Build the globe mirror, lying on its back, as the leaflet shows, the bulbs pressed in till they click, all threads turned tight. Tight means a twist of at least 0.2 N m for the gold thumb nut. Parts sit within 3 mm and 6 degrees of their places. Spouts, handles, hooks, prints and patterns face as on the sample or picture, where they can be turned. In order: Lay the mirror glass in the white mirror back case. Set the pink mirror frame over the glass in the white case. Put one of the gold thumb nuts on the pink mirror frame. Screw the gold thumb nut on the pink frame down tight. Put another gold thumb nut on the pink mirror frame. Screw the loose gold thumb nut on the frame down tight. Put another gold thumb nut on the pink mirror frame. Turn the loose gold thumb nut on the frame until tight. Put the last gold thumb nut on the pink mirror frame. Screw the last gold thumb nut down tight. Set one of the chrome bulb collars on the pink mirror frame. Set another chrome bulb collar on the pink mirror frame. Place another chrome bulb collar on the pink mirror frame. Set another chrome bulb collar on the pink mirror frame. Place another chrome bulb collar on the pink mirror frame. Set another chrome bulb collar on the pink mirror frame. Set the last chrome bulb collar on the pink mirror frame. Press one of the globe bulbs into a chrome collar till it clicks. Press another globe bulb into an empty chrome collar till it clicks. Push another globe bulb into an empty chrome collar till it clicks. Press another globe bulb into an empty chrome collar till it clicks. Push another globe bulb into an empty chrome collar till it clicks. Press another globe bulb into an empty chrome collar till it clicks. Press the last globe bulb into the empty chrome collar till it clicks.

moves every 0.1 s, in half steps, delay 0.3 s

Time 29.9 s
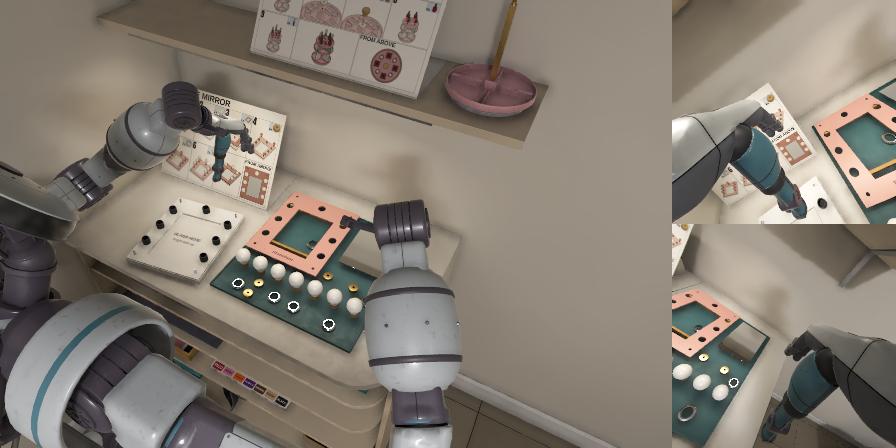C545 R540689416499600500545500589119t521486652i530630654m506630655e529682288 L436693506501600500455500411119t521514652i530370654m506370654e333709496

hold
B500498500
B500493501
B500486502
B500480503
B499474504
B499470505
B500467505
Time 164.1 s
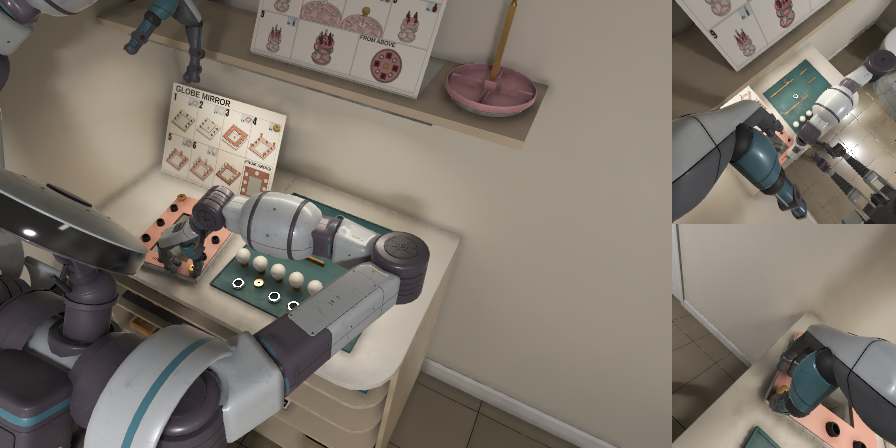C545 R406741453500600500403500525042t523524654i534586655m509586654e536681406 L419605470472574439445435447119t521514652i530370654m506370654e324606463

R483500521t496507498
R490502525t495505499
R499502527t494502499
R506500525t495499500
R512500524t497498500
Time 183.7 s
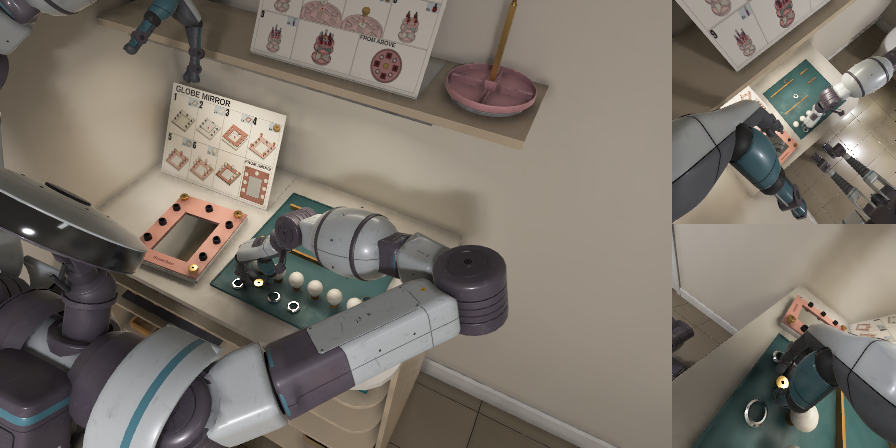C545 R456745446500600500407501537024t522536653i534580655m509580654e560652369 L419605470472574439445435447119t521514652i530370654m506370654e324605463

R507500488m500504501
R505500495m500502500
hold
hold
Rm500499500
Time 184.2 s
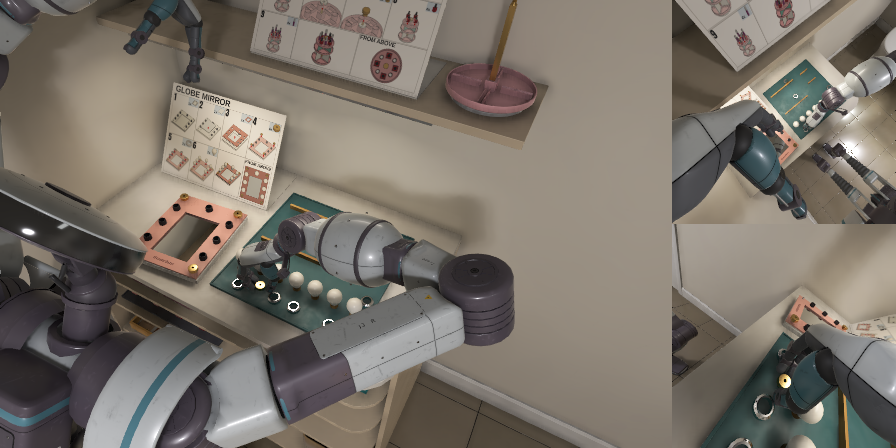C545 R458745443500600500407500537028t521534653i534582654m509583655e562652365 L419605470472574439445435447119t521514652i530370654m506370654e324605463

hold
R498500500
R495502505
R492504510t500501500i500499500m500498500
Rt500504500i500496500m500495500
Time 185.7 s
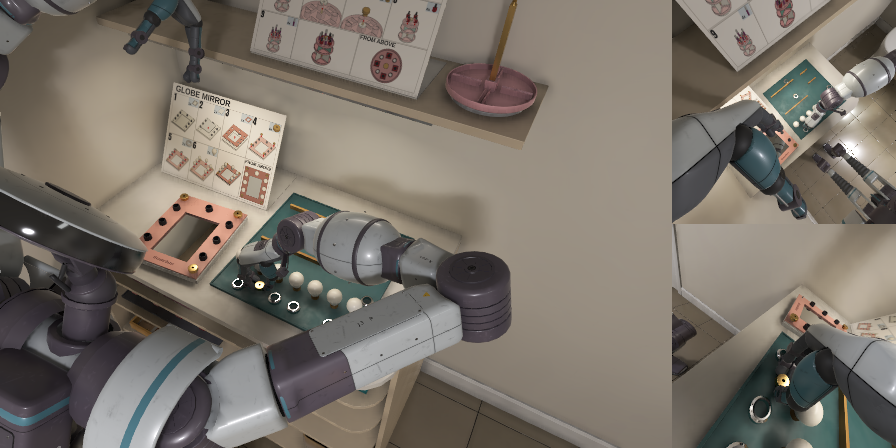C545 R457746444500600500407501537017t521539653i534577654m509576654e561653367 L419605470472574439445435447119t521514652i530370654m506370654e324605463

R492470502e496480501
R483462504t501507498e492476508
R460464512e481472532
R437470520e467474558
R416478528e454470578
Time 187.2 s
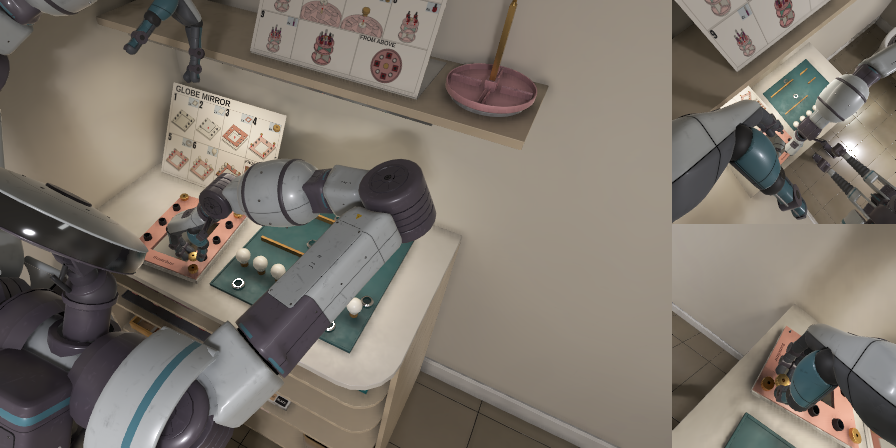C545 R409733459501600499407501536017t521539653i534577655m509576654e531636405 L419605470472574439445435447119t521514652i530370654m506370654e324605463

R402500529e415498553
R409502530e419498546
R416504528e426504540
R432506524e434510533
R445510518e449510526
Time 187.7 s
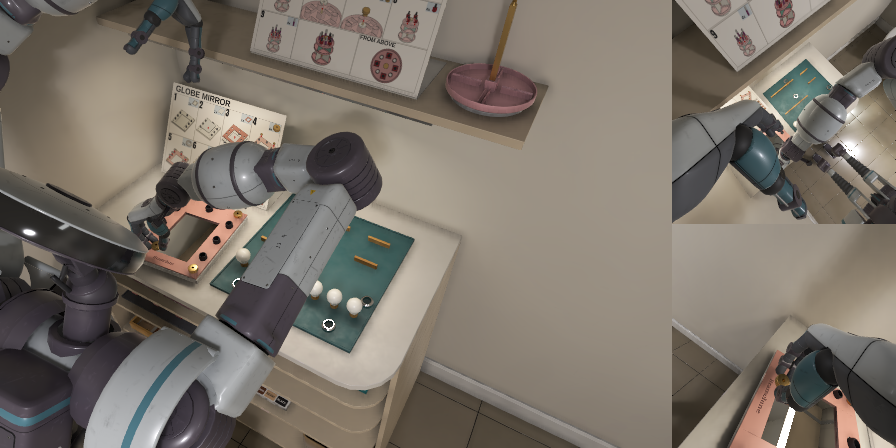C545 R383733467501600499407501536017t521539653i534577655m509576654e508634422 L419605470472574439445435447119t521514652i530370654m506370654e324606463

R464514511e465510517
R481514505e480506509
R495510503t501508498m500497499e493506504
R498502500t501506499i499495499m500498499e498500500
Re500500500
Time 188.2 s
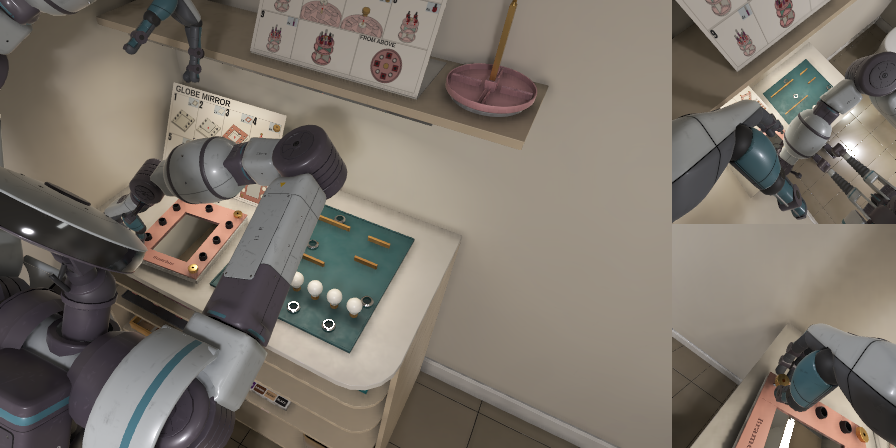C545 R367736472501600499407501536017t521539653i534577655m509576654e491636430 L419605470472574439445435447119t521514652i530370654m506370654e324605463

hold
Rt501507498
R500504500
R498508500500498502500
R498512500
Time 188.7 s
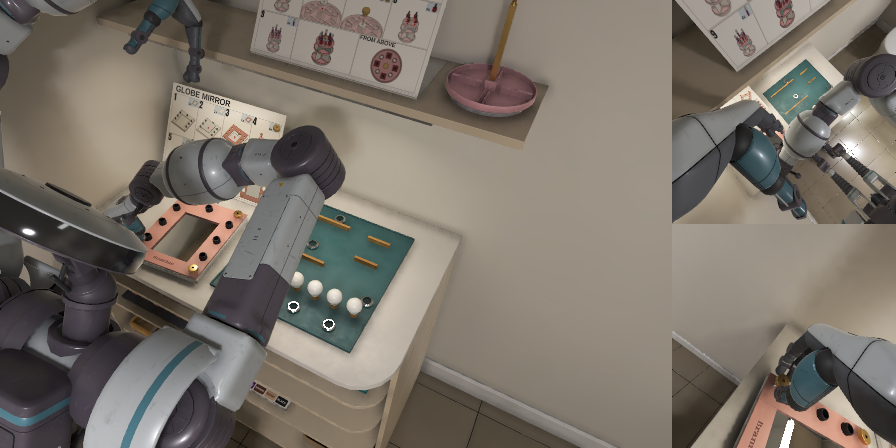C545 R367736472500600500407501536018t521539653i533577655m509576654e490637431 L419605470472574439445435447119t521514652i530370654m506370654e324605463

R500512500e494498501
R500512500e492492500
R500510500e496498501
R500508500e499506502
R500504502502504500500e498498500
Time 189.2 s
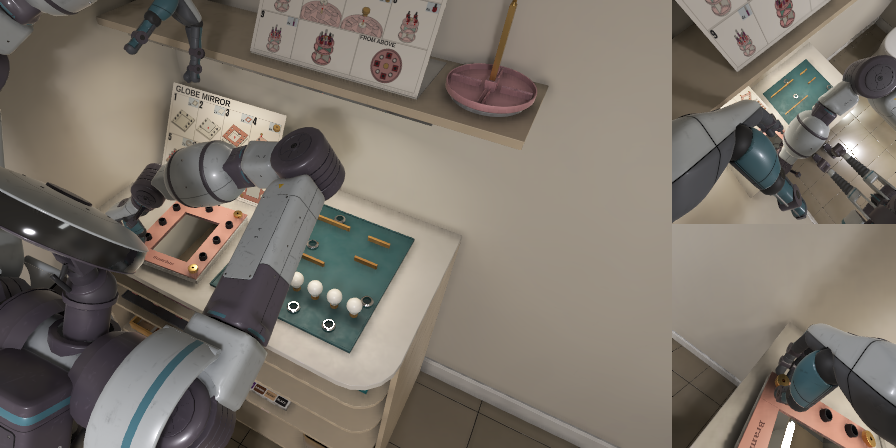C545 R367739473500600500406500535017t521539653i533577655m509576654e490638431 L419605470472574439445435447119t521514652i530370654m506370654e324605463

R500504498500520500500e498494499
R500500498500536500500e502502500
R500502498500548500500e517536504
R498500500502556500500t502509498e523578510
R498500500502564500500t503511498i499495498m500497499e518606514
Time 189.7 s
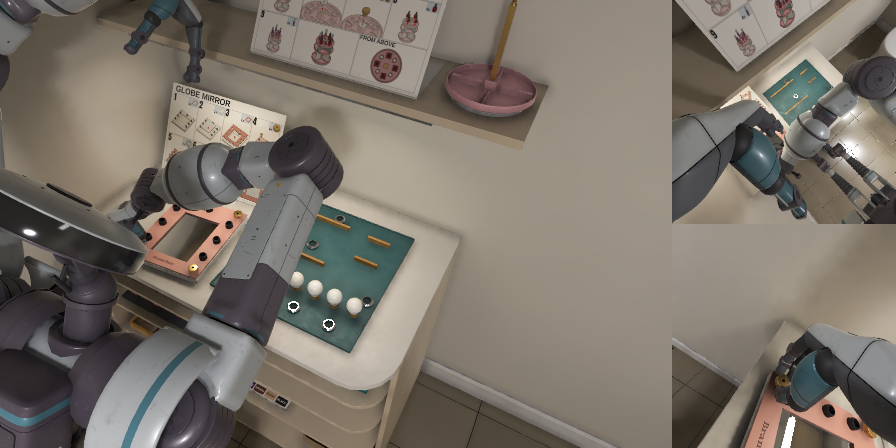C545 R367740472500600500410500544017t520539653i533576655m509576654e489637431 L419605470472574439445435447119t521514652i530370654m506370654e324606463

R499500502502574500500t503511497i499494498e492584517
R497500503502582500500e464558520
R494498501502584500500m500497499e452586523
R494498501502586500500e444620523
R496500501501588498500e423598522
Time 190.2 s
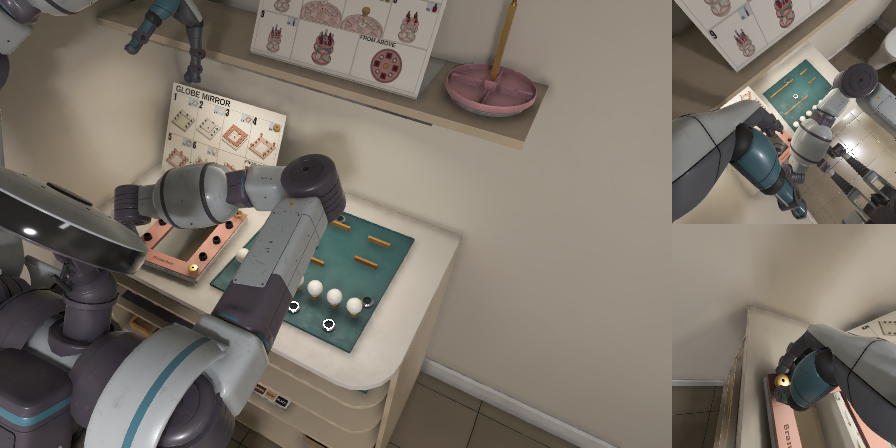C545 R367740472500600499450500587017t521538653i533576654m509575654e492655434 L420605470471574439445435447119t521514652i530370654m506370654e324605463

R497498503501590498500
R494498501501582498500e409528517
R496498499499566496500
R498498500499542496500
hold
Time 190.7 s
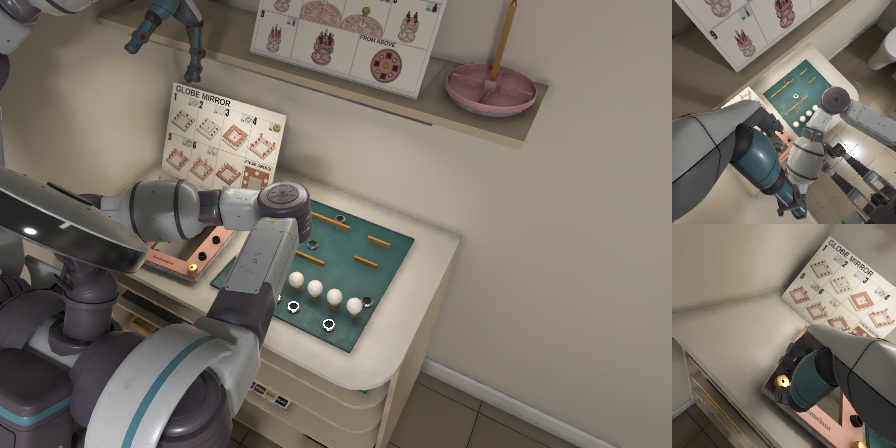C545 R366741472498600500520500598017t520538653i533575654m509575654e476678439 L419605470472574439445435447119t521514652i530370654m506370654e324605463

R500500500501504498500
hold
Ri500496499
Rt501505499i500498499m500498499
Rt500499500i499500500m500501500
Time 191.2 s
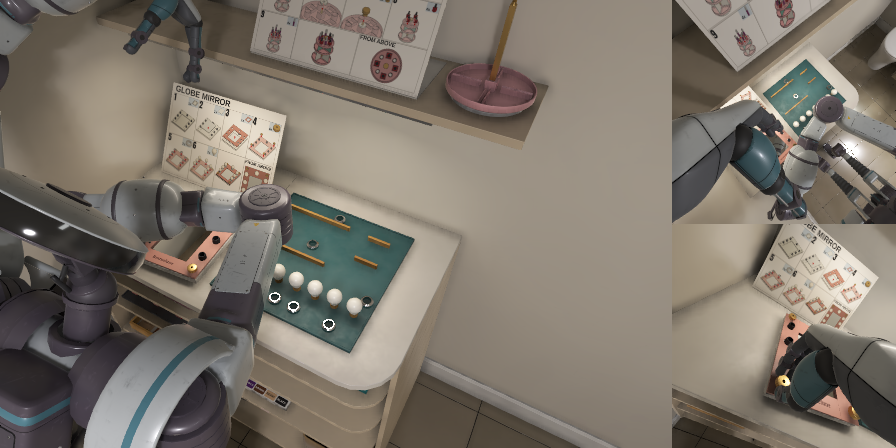C545 R365740472500600501551500586016t520539652i533575654m509577654e466681441 L419605470472574439445435447119t521514652i530370654m506370654e324605463

R502500501500484500500i499501500
R502500501500460500500i500501500m500501500e540478496
R504500501498434500500t501500500i500501500m500501500
R504500501498414500500t500499500i500502500m500502500e591470483
R505500503500402500500t499495500i500506500m500506500
R504498501500398500500t499492500i500509500m500507500e598480473
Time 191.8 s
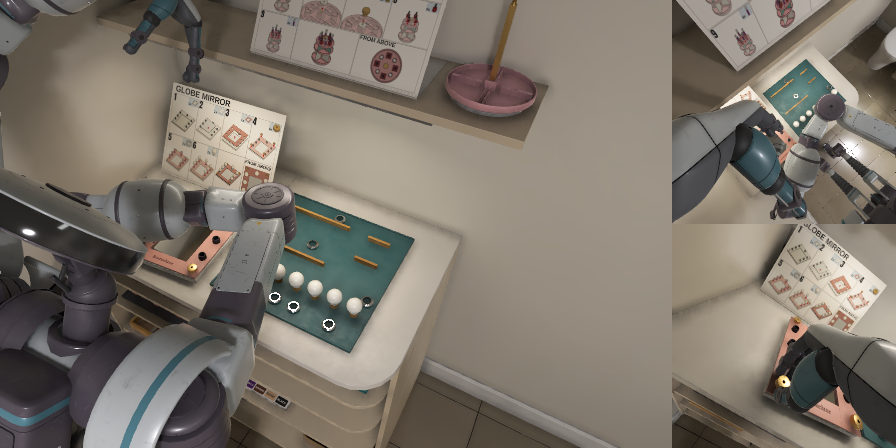C545 R365740473500600501539499592020t521537653i533576654m509578654e469679440 L419605470472574439445435447119t521514652i530370654m506370654e324605463

R502500500499400502500t500493500
R500498500499408502500t501497500e568486476
R500498500499416502500t501500500e547464482
R500498500497426503500e528460489
R500498500497434503500
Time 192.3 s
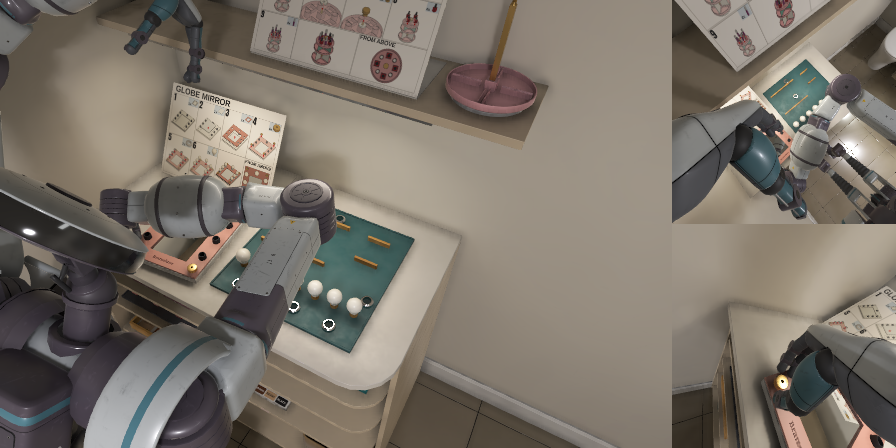C545 R366740473502600500463500593033t520531653i533583654m509585654e492673435 L419605470472574439445435447119t521514652i530370654m506370654e324605463

R500500500499438502500
R500498502499438502500
R500500500497438503500i501500500e496530501
R500500500499440502500e485534506
R500500502498436500500
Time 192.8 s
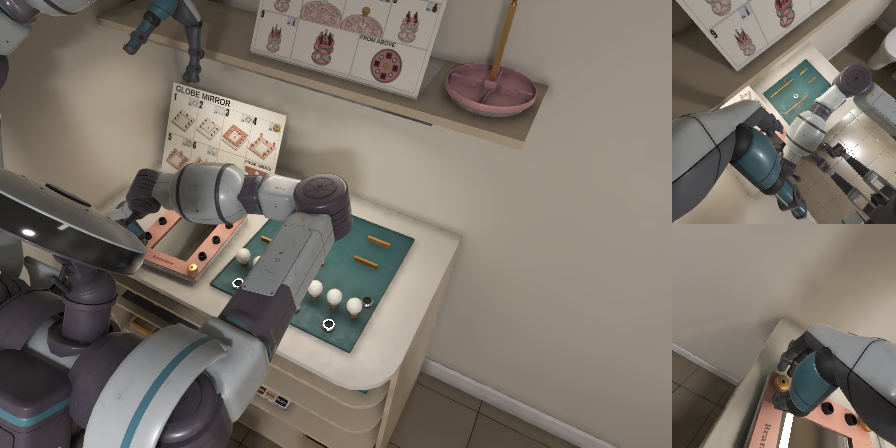C545 R366740473501600501409501541036t521529653i533586654m509586654e498667433 L419605470472574439445435447119t521514652i530370654m506370654e324605463

R498502500498430499500
R498498500498424500500e444548516
R498500500498422500500
R498498500500426498500
R498498499500450498500e448506513
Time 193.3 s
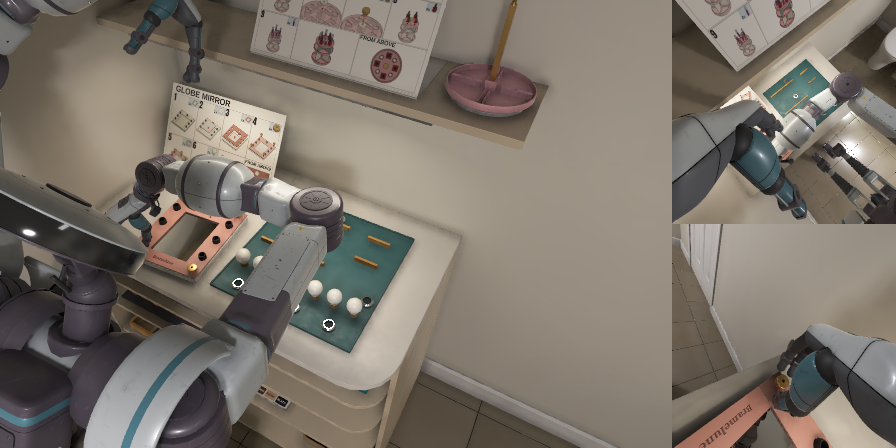C545 R366740473500600501401500483036t521529653i534586654m509586654e493678434 L419605470472574439445435447119t521514652i530370654m506370654e324605463

hold
hold
R502500500
hold
hold
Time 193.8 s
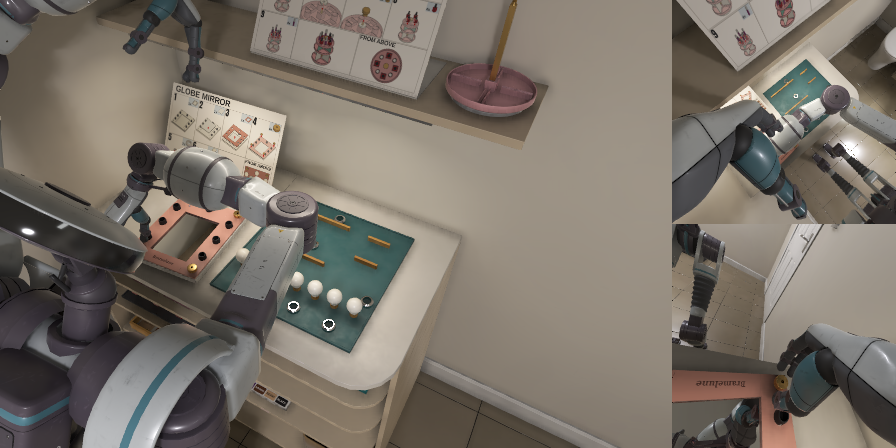C545 R366740473499600500422499437036t521529653i534586654m509586654e480684438 L419605470472574439445435447119t521514652i530370654m506370654e324605463

R494502483
R490502468
R489500466
R491500471
R486500477t500505500e495494503
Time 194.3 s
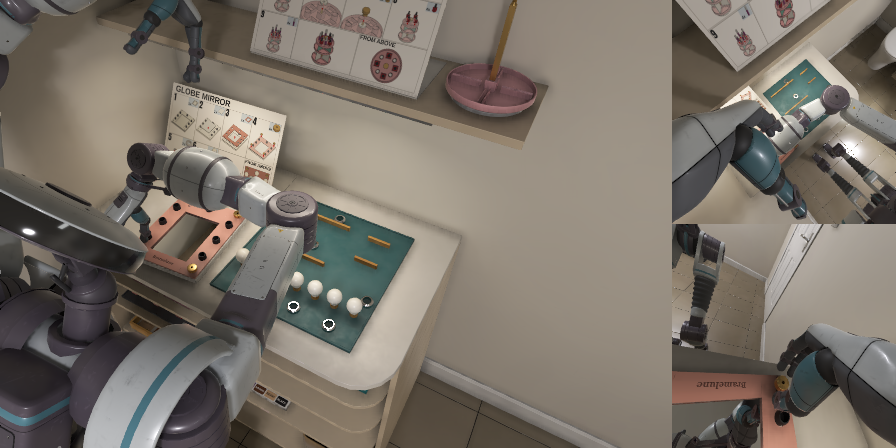C545 R365740472499600500422500437036t521529653i534586654m509586654e480684438 L419605470472574439445435447119t521514652i530370654m506370654e324605463

R479500481t500507499
R472500489t499508499
R470502497t497508499
R473502507t494506499
R475502515t492504499
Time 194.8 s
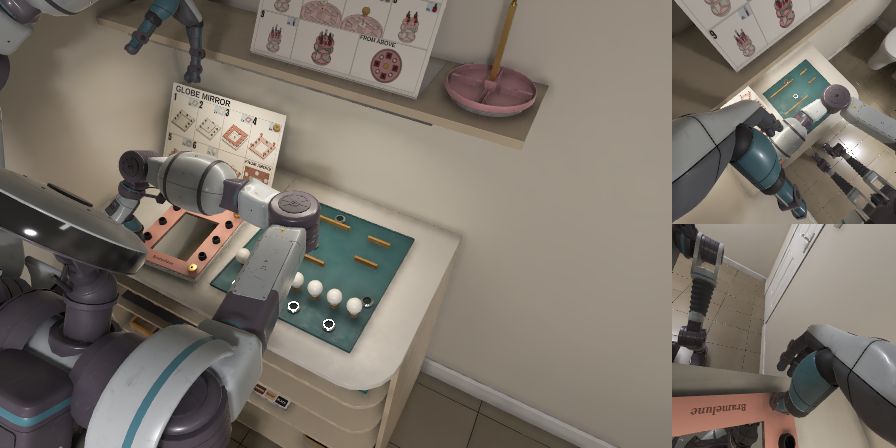C545 R363740464500600500422500437040t524525654i534586654m509586654e481683438 L419605470472574439445435447119t521514652i530370654m506370654e324605463

R481500521t492501500
R490500525t496498500
R498500525t501496501
R504500524t502495501e492494502
R511500520t503496501
